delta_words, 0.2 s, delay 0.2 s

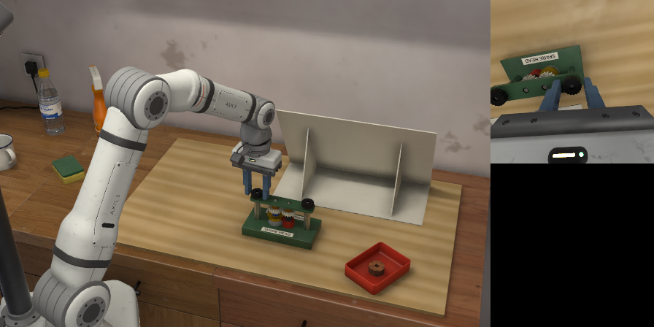R 6 957 1326, 0 100 0, -90 0 44, 37. Base. Camera 1077, -1 55 83, 100 2 0

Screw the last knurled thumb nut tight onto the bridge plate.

R right 0 tipaway 0 close 17 B500500500
